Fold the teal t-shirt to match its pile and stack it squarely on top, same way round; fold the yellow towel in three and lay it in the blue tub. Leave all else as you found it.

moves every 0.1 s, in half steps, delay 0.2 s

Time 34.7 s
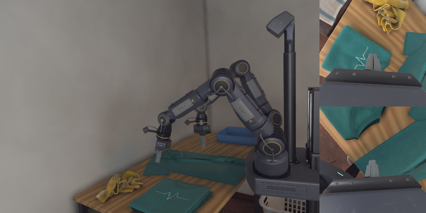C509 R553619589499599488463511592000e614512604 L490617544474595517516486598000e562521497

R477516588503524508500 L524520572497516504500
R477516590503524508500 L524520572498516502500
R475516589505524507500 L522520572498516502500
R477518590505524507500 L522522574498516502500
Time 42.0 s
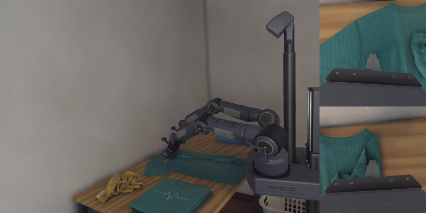C509 R521662710470593522560500580000e588569649 L498662646465585540575500566000e555577562

R509500507
hold
hold
hold
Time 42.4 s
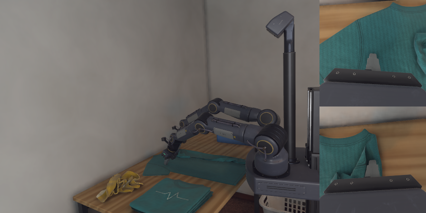C509 R523662712470593522560500580000e589570650 L498662646465585540575500566000e555577562

hold
R503482496500500500540 L503490496500500500540
R505464493500502500540 L505474493498500498500
R508444487502502500540 L515450482495498493500
R513442482502500500540 L525432469491496491500
R509452479502500500540 L539438453488496488500
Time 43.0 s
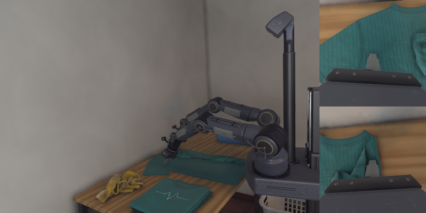C509 R524658712470593522560500580000e590564648 L498659646466586539575500566000e554572561

R503472476500500500529 L551452439484494486500
R498484473 L560466432484494484500
R498486475 L563468428486494486500
R498486475 L563472428488496488500
